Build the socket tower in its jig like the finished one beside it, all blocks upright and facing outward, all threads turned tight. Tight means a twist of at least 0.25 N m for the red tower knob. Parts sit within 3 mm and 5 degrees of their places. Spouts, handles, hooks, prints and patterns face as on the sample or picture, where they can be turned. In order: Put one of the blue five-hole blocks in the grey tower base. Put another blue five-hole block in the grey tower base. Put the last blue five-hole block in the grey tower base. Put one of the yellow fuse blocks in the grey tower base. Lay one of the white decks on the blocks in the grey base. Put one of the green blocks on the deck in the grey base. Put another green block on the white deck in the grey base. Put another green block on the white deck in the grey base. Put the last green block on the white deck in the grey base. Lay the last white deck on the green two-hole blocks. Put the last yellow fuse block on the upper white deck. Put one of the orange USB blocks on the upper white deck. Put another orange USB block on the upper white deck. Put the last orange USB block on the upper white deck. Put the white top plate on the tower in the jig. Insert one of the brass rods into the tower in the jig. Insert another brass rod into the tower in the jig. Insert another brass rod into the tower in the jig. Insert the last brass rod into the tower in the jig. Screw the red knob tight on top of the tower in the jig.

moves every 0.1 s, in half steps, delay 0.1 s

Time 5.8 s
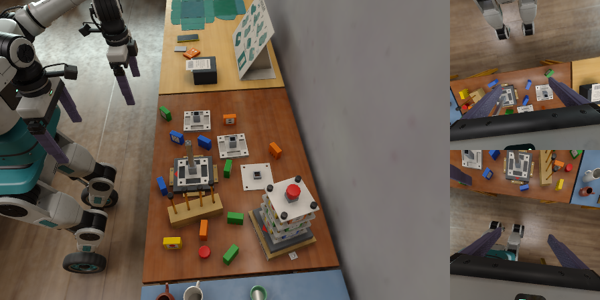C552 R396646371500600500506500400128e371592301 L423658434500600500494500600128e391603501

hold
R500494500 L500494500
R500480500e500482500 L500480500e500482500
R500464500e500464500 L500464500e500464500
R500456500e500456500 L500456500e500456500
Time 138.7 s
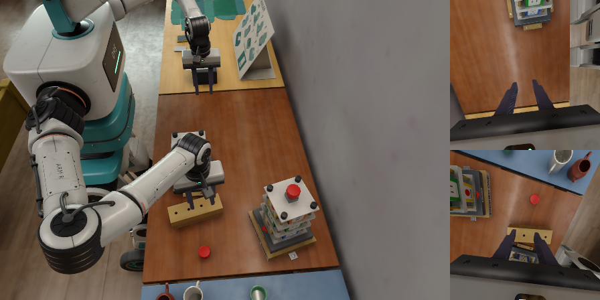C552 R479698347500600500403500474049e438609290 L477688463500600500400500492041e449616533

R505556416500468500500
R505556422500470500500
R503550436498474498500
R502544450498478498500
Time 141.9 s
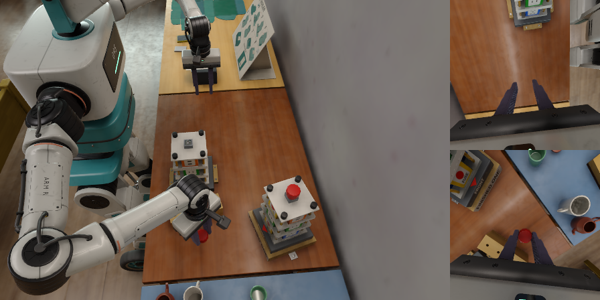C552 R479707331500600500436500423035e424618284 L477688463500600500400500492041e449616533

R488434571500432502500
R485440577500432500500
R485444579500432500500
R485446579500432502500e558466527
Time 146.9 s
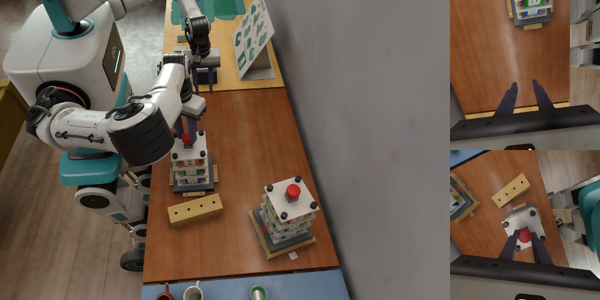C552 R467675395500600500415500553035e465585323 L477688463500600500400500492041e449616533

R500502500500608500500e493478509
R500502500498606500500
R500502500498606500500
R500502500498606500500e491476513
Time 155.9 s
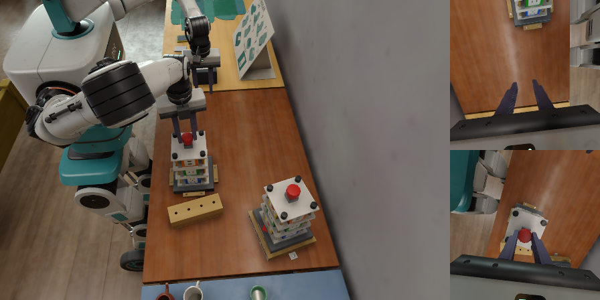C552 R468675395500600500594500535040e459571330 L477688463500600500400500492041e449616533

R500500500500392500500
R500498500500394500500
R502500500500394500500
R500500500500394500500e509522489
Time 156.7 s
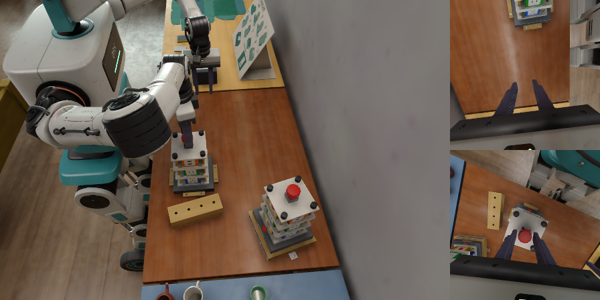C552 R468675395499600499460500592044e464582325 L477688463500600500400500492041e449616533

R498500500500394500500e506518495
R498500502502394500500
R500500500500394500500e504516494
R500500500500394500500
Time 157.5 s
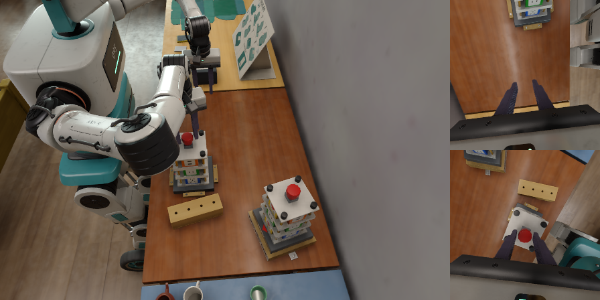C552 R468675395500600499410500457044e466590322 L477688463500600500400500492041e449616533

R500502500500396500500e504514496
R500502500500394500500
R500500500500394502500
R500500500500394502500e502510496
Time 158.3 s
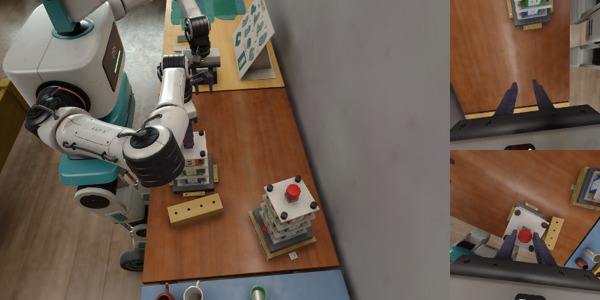C552 R468675395500600500546500411044e468597321 L477688463500600500400500492041e449616533

R500500500500478500500
hold
R500500500500508500500
R500500500500544500500e498486504
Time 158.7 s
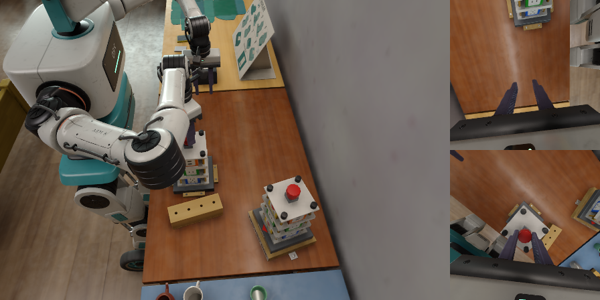C552 R468675395500600500561500421035e468598321 L477688463500600500400500492041e449616533

R500500500500582500500
R500500500500600500500
R500500500500602500500e496486502
R500500500500602500500
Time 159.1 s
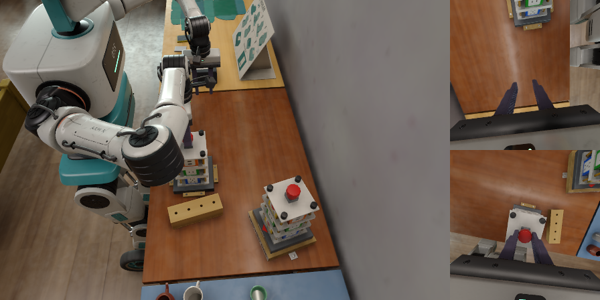C552 R468675395500600500505500400035e468596321 L477688463500600500400500492041e449615533

R500500500498602500500
R500500500498602500500e497484506
R500500500498602500500
R500500500498602500500
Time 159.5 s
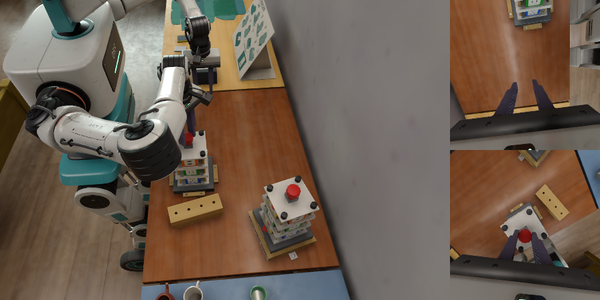C552 R468675395500600500433500425035e467593322 L477688463500600500400500492041e449616533

R500500500500602500500e496482506
R500500500500602500500
R500500500500602500500
R500500500500602500500e495482508
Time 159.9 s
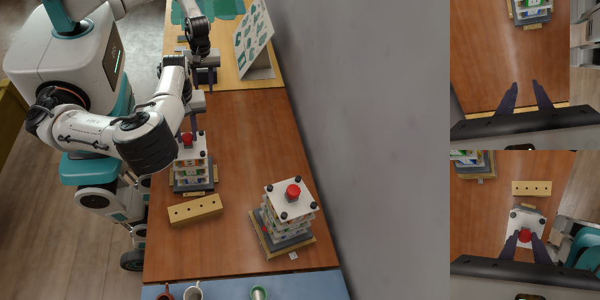C552 R467675395500600500400500494035e466589322 L477688463500600500400500492041e449615533

R500500500500602500500
R500500500498602500500
R500500500498602500500e495480510
R500500500500602500500
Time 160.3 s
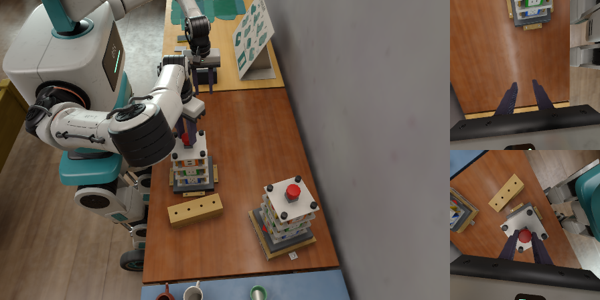C552 R467676395499600500424500566035e465586323 L477688463500600500400500492041e449615533

R500500500500600498500
R500500500498600498500e493476511
R500500500498602500500
R500500500498602500500
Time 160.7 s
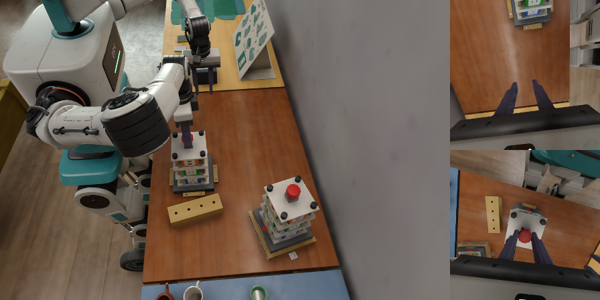C552 R467676395500600500491500600035e463582325 L477688463500600500400500492041e449616533

R500500500498602500500e491472515
R500500500498602500500
R500500500498602500500
R500500500498602500500
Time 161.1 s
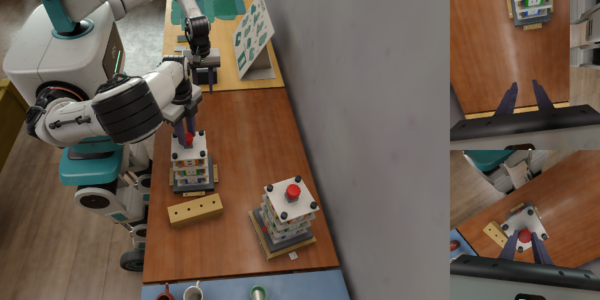C552 R467676395500600500564500577035e461576327 L477688463500600500400500492041e449616533

R500500500498600500500e488472521
R500500500498586500500
R500500500498570500500e488472521
R498502500500562502500e463430559
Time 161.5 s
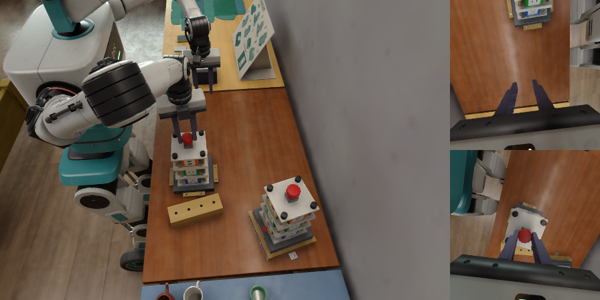C552 R467676395500600500598500518035e459571330 L477688463500600500400500492041e449616533

R500500500500542500500e456426565
hold
hold
R500500500500500500500
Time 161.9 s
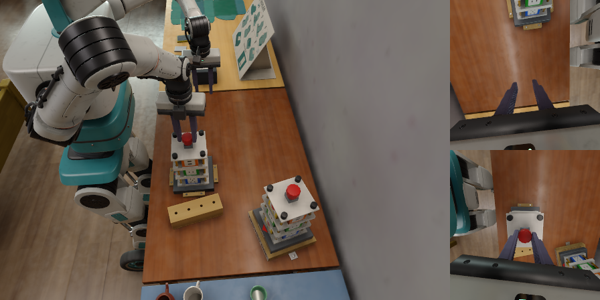C552 R468676395500600500600500493035e453560340 L477688463500600500400500492041e449615533

R500500500500500500510
hold
R500500500500500500500
hold
R500500500500496500500
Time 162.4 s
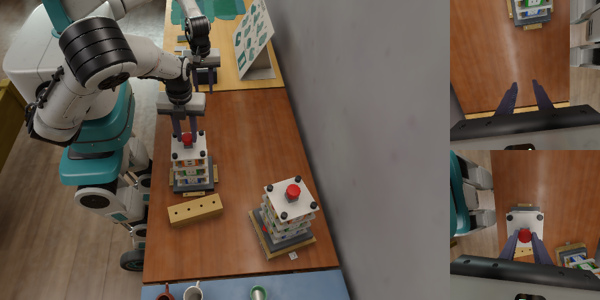C552 R468676395500600500600500493040e453560340 L477688463500600500400500492041e449615533

R500500500500462500500
R500500500500422500500
R500500500500400500500
R500500500500394500500
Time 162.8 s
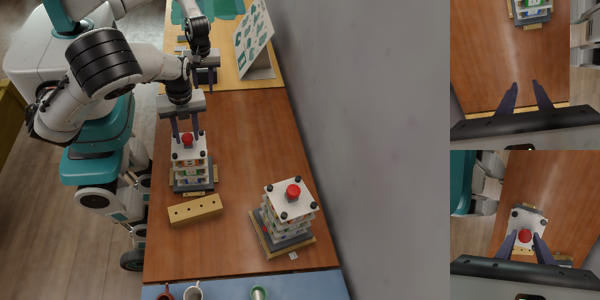C552 R467676395500600500595500532045e454563337 L477688463500600500400500492041e449615533

R500500500500394500500
R500502500500396502500e514528481
R500502500500396502500
R502500500500394500500
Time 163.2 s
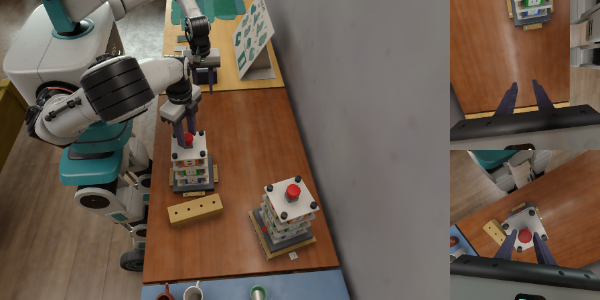C552 R467676395499600499543501590045e458570332 L477688463500600500400500492041e449616533

R500498500502394500500
R500500500500394500500e511524485
R500500500500394500500
R500500502500394500500
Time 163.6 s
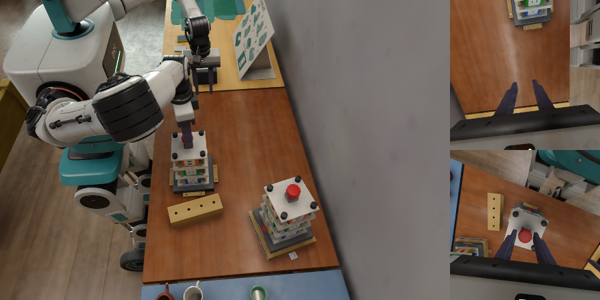C552 R468676395500600499464501593045e461576328 L477688463500600500400500492041e449616533

R500500500500396502500e511522493
R500500500500396502500
R500500500502394500500
R500502498500394500500e505518490
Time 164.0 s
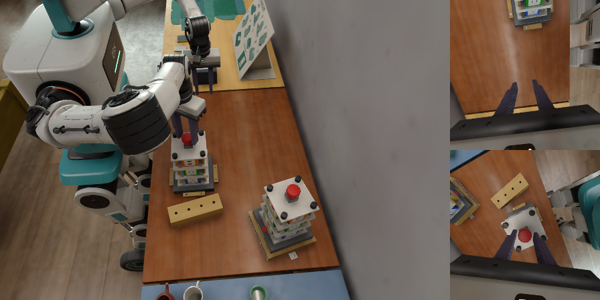C552 R468676395500600499408500539045e464581326 L477688463500600500400500492041e449615533

R500500500500394500500
R500500502500394500500
R500500500500394502500e506518495
R500500500500394502500
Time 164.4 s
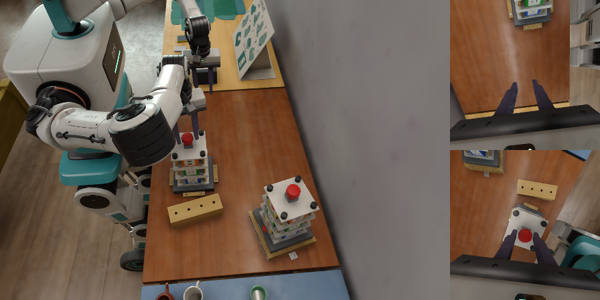C552 R467676395500600500408500460045e465586324 L477688463500600500400500492041e449616533

R500500500500396500500
R500500500500396500500e504514496
R500500500500394500500
R500500500500394500500
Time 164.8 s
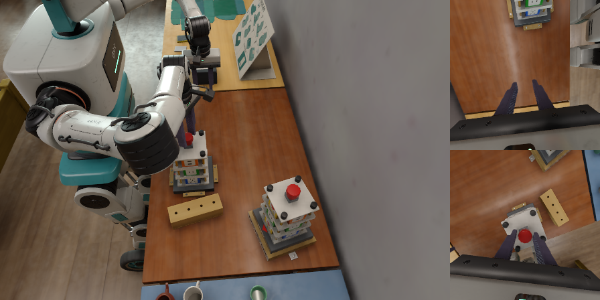C552 R468676395500600500475500403045e466591322 L477688463500600500400500492041e449616533

R500502500500394502500e504512498
R500500500500398500486
R500500500500430500500
R500500500500472500500
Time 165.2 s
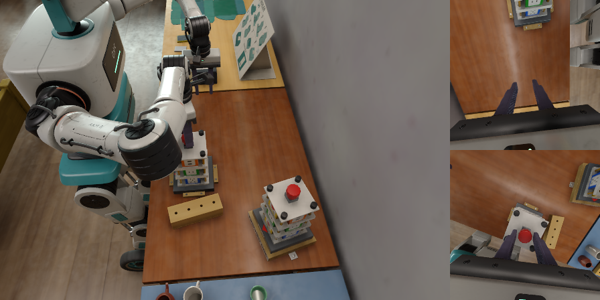C552 R467676395500600500539500408045e467593322 L477688463500600500400500492041e449616533

hold
R500500500500504500500
R500500500500538500500
R500500500500580500500e496484504
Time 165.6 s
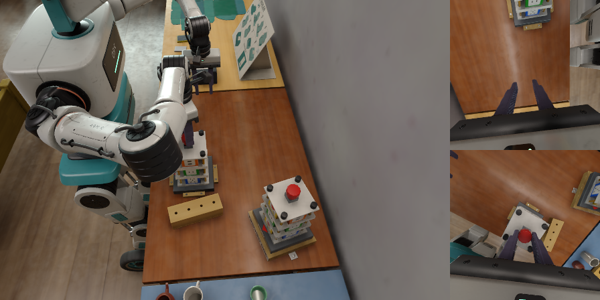C552 R468676395500600500540500408035e467594322 L477688463500600500400500492041e449616533

R500500500500602500500
R500500500500606500500
R500500500498608500500e497484506
R500500500498608500500
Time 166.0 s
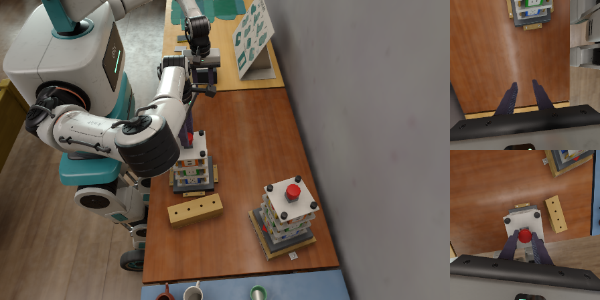C552 R468676395500600500466500406035e466591322 L477688463500600500400500492041e449616533

R500500500498608500500e495480508
R500500500498608500500
R500500500498608500500
R500500500500608500500e493478509
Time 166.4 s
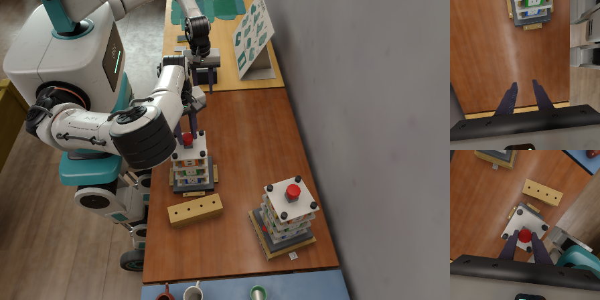C552 R468676395500600500408500461035e465587323 L477688463500600500400500492041e449616533

R500500500500608500500
R500500500500608500500
R500500500500608500500e491476509
R500500500500608500500
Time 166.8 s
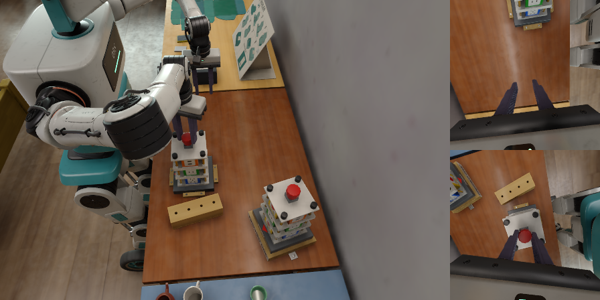C552 R467676395500600500414500550035e463581325 L477688463500600500400500492041e449616533

R500500500498608500500
R500500500498606500500
R500500500498606498500e489472515
R500500500498608498500
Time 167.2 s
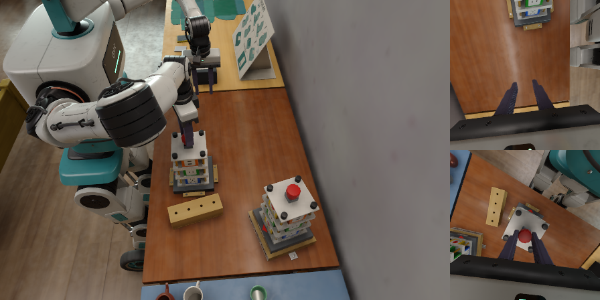C552 R467676395499600500468500595035e462578327 L477688463500600500400500492041e449616533

R500500500498608498500
R500500500498604500500e488468521
R500500500498572500500
R500500500498528500500
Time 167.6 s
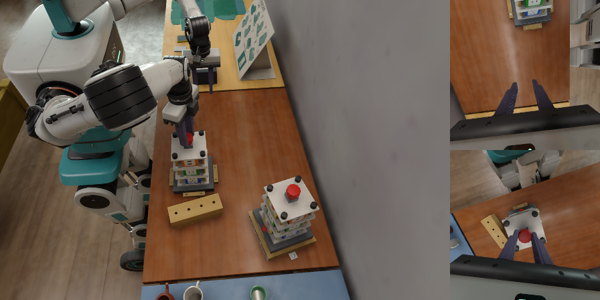C552 R467676395500600500543500590035e459572330 L477688463500600500400500492041e449616533

hold
hold
R500500500498500500510
R500500500498500500509
hold
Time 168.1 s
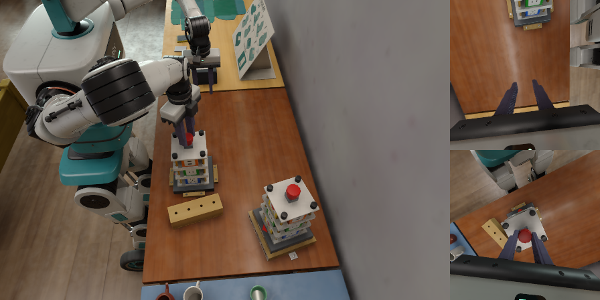C552 R467676395500600500549500587035e459570331 L477688463500600500400500492041e449616533

R500500500500492502500
R500500500500458502500
R500500500500422500500
R502502498500406500500
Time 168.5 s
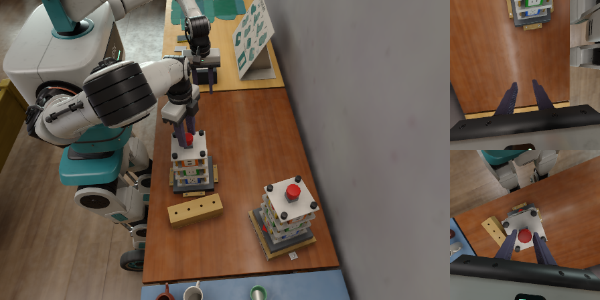C552 R467676395500600500536500593044e460572330 L477688463500600500400500492041e449616533

R500502500500402500500e511522489
R500500500500402500500
R500500500500402500500
R500500500500402500500
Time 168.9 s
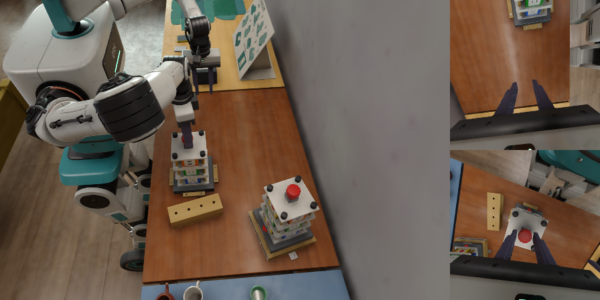C552 R468676395500600499464500593044e462577327 L477688463500600500400500492041e449615533

R500500500500402500500e507518493
R500500500500402502500
R500500500500402502500
R500500500500402500500e505518492
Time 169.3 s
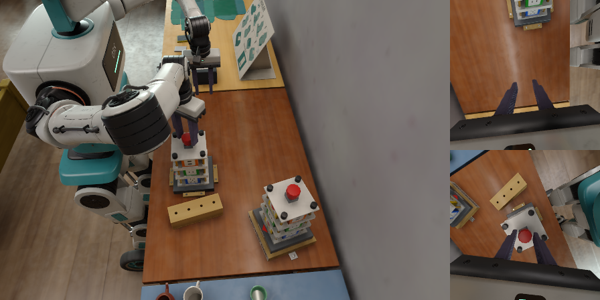C552 R467676395500600499410500544044e464582325 L477688463500600500400500492041e449615533

R500500500500402500500
R500500500500402500500
R500500500500410500487e504512494
R500500500500444500500
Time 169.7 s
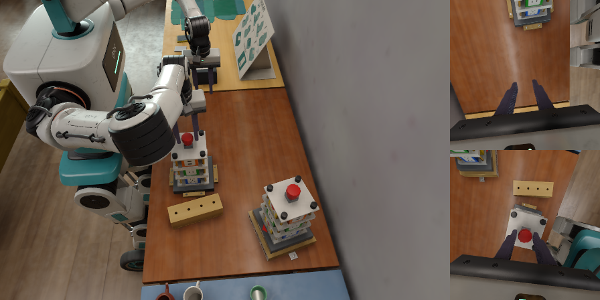C552 R468676395500600499404500471044e465587324 L477688463500600500400500492041e449616533

R500500500500480502500
hold
R500500500500508500500
R500500500500546500500
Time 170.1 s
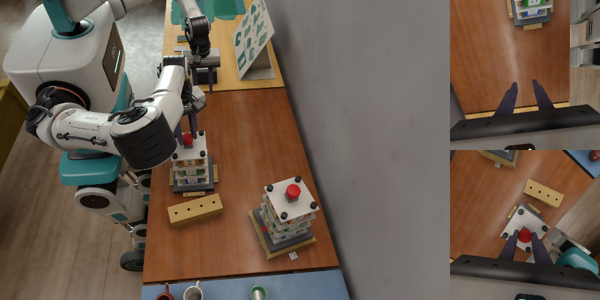C552 R467676395500600500415500448035e465587323 L477688463500600500400500492041e449616533

R500500500500584500500
R500500500500602500500e493478509
R500500500500606500500
R500500500500606500500
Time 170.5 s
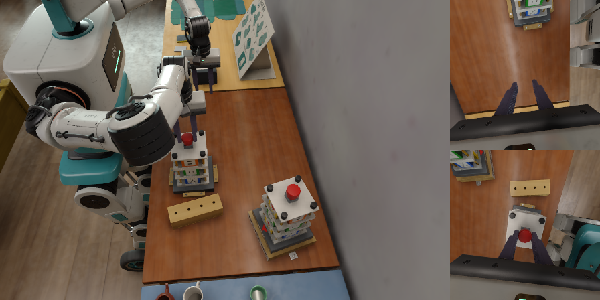C552 R467676395500600500400500499035e465585324 L477688463500600500400500492041e449616533

R500500500500606500500e493478511
R500500500498606500500
R500500500498604500500
R500500500498604500500e491476513
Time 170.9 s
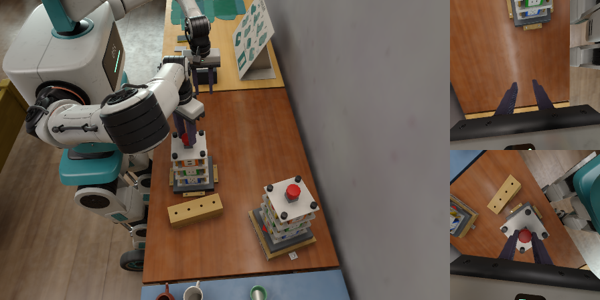C552 R467676395499600500430500572035e463580326 L477688463500600500400500492041e449615533

R500500500498606498500
R500500500498606498500
R500500500498606500500e488470519
R500500500498604500500
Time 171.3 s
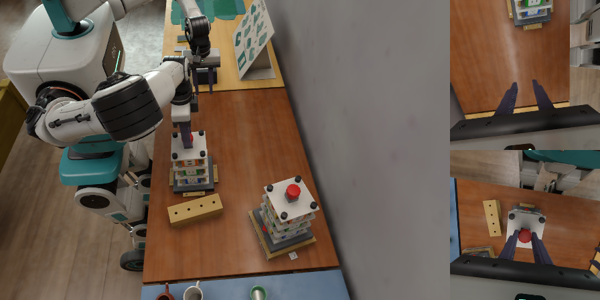C552 R468676395500600500503500600035e461575328 L477688463500600500400500492041e449616533

R500500500498604500500
R500500500498606500500
R500500500498606500500e483466529
R500500500498606500500
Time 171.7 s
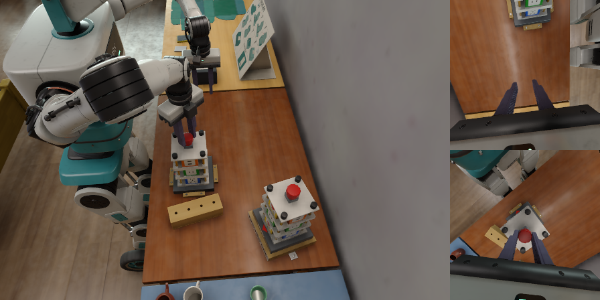C552 R468676395500600500574500567035e458569332 L477688463500600500400500492041e449616533

R500500500498598500500
R500500500498560500500
R500500500500522500500
R500500500500504500500
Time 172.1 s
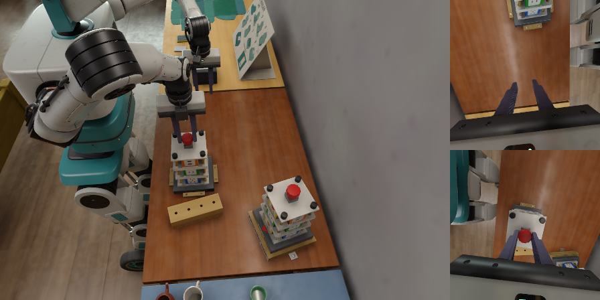C552 R468676395500600500600500508035e454563337 L477688463500600500400500492041e449616533

hold
R500500500500500500510
R500500500500500500509
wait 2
R500500500500492500500
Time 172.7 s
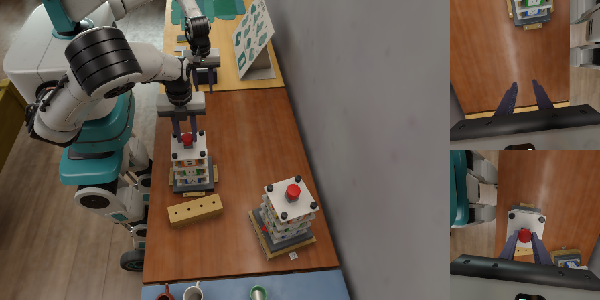C552 R468676395500600500600500507035e454563337 L477688463500600500400500492041e449616533

R500500500500456500500
R500500500500418502500
R500500500500400502500
R502500500500398500500
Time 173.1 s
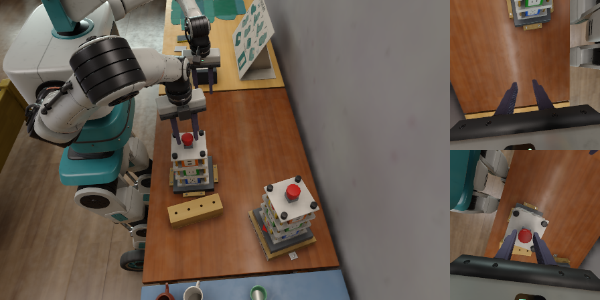C552 R467676395500600499592501538044e456566335 L477688463500600500400500492041e449616533

R500500500500398500500
R500500500500398500500e511524483
R500502500502398500500
R500500500500396500500
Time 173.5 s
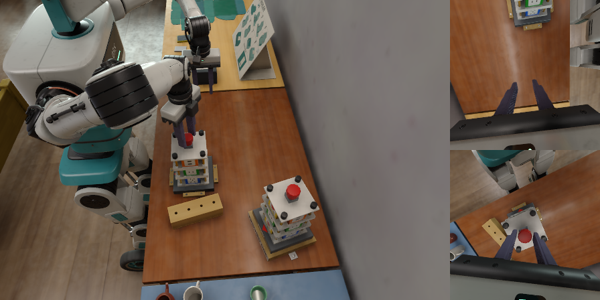C552 R468676395500600499530501596044e460574329 L477688463500600500400500492041e449616533

R500500500500396500500
R500500500500398502500e509520489
R500500500500398502500
R500500500500398500500
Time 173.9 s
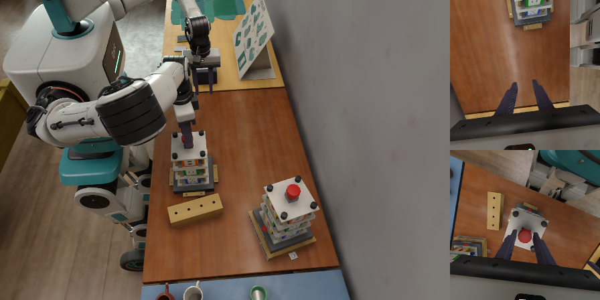C552 R468676395500600499462500592044e462578327 L477688463500600500400500492041e449616533

R500500500502396500500e507520491
R500500500502396500500
R500500500500398500500
R500502500500404500487
